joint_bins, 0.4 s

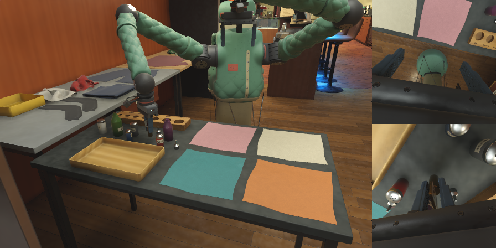R joints -41 135 19 101 -60 57 -102, 763 -466 61, 0 0 -100, -79 -61 0, 20. L joints 116 20 -84 94 116 -102 62, 679 -79 403, 0 0 -100, -29 -96 0, 110. Torso joints 454. Base. Camera 1753 -198 525, -91 -9 -41, -8 100 -5

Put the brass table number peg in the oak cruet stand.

145 124 127 130 133 143 127 34 128 128 128 128 128 128 128 255 128 128 128 128
